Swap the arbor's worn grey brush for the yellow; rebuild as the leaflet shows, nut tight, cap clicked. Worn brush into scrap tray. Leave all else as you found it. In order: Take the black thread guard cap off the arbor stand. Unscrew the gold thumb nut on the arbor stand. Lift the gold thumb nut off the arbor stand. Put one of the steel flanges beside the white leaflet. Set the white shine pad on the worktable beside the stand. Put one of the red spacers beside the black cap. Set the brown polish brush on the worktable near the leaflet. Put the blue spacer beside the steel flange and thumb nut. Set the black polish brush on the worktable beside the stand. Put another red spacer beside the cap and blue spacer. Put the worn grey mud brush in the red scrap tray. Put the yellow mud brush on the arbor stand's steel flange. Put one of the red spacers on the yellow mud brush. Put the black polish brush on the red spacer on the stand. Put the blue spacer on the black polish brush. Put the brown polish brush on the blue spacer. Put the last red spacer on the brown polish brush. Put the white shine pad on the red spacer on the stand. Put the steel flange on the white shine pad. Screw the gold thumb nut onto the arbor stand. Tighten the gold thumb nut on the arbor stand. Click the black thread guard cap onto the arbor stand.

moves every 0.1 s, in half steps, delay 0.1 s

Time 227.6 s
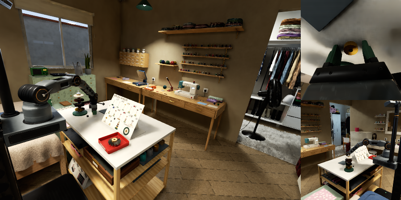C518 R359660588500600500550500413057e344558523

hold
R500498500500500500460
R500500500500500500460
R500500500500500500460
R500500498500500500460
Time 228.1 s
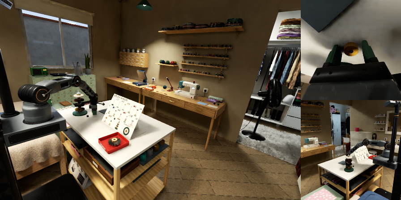C518 R359660589500600500550500413054e344558523

R500500500500500500460
R500500500500500500464
hold
hold
R500466500500498500500
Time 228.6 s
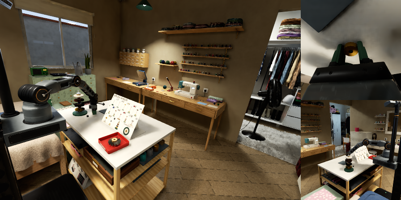C518 R359660589500600500550500413035e344558523

R498428498500494500500
R494404490500486500500
R488396482500478500500
R484392480500472500500
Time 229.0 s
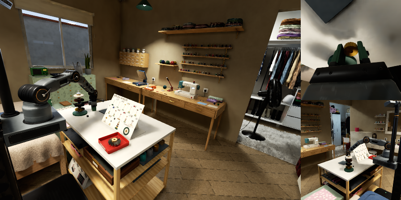C518 R358647588500600500555500416035e344547521

R482392478498468500500
R482392478498466500500
R480394478498466500500
R470396482498464500500
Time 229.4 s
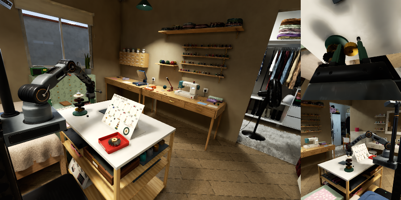C518 R354624583500600500573500431035e341527513

R456400487500462500500
R442410497500462500500
R428420505498462500500
R416432513498464500500
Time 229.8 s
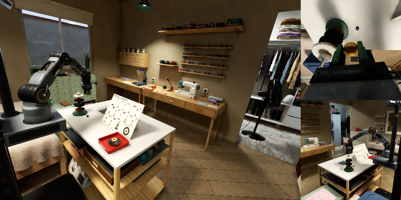C518 R345602580500600501589500454035e335514505

R412444517500466502500
R424460517500472502500
R444474515500480500500
R468486510500490500500
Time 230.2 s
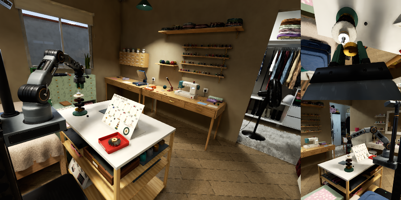C518 R327589584500600500598500478035e328513503

R488494502
hold
hold
hold
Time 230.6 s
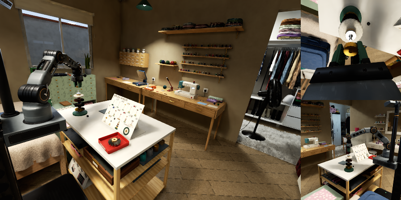C518 R322588585500600500598500483035e326513504

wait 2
R500514500
R500528502
R500532502
R502528500
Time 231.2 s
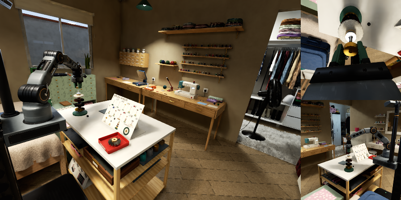C518 R322591585500600500598500483035e326514505

R502524498
R500520500
R500520500
R500522500
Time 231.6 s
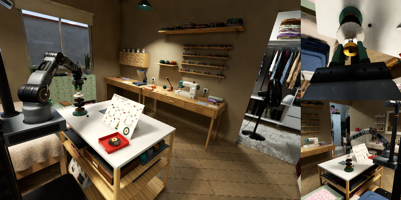C518 R322596585500600500598500483035e326516506

R500522500
R500520500
R500512500
hold
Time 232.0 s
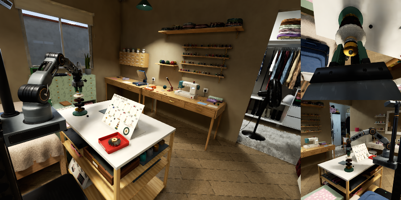C518 R322602585500600500598500483035e326518508

hold
R502504500500546500500
R502504500500592500500
R502504500500606500500
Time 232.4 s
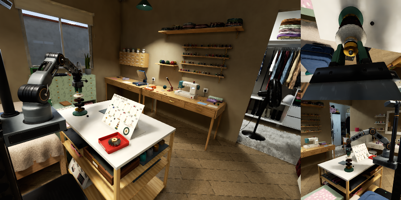C518 R322602585500600500591500460035e326518508

R502504500500610500500
R502504500500610500500
R502504500502610500500
R502504500502610500500
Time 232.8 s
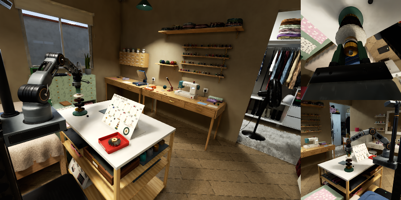C518 R322602585500600500532500405035e326518508

R502504500500608500500
R502504500500610502500
R502504500502610502500
R502504500500610500500
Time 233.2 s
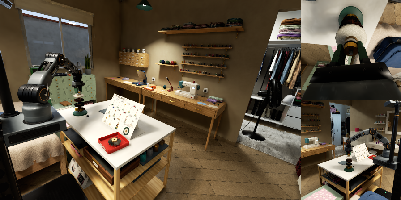C518 R322602585500600500451500413035e326518508

R502504500500610500500
R502504502500610500500
R502504502500610500500
R502504502500608500500
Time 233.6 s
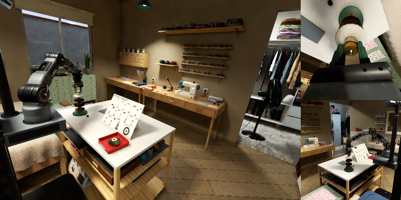C518 R322602585500600500402500478035e326518508

R502504502500608500500
R502504502500610500500
R502504502500610500500
R502504502502610500500
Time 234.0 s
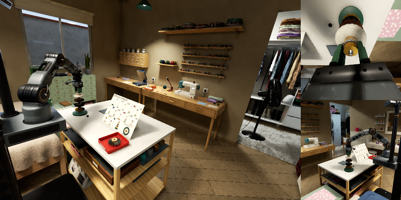C518 R322602585500600500418500557035e326518508

R502504502502610500500
R502504500500610502500
R502504500502610502500
R502504500502610500500
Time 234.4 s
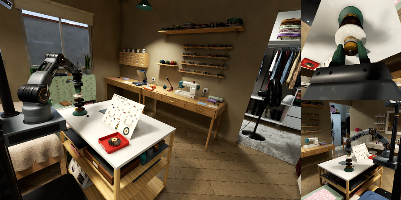C518 R322602585500600500488500599035e326518508

R502504500500610500500
R502504500500610500500
R502504500500610500500
R502504500500610500500
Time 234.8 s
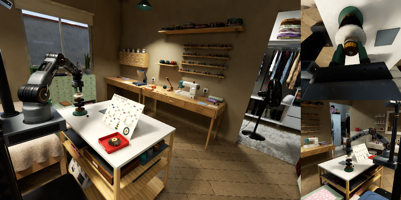C518 R322602585500600500566500575035e326518508

R502504500502602500500
R502504500502562500500
R502502500500522500500
hold
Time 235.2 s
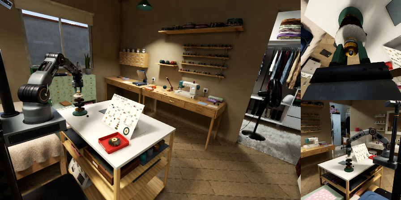C518 R322602585500600500596500527035e326518508

hold
R502504500500500500510
R502504500500500500507
hold
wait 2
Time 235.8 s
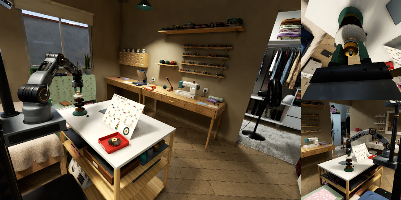C518 R322602585500600500597500526043e326518508

hold
R500498500500492500500
R500498500500454500500
R500500500500414500500
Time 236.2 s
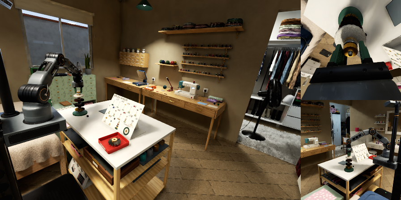C518 R323602585500600500594500533042e326518508

R500500500500396500500
R500500500500392500500
R500500500500392498500
R500500500500392498500
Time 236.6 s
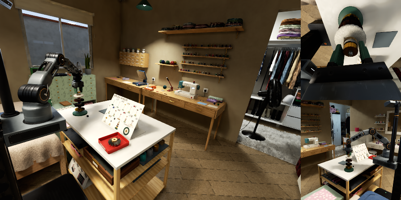C518 R323602585500600500542500591042e326518508

R500500500500392500500
R500500500500392500500
R500500500500392500500
R500500500498392500500
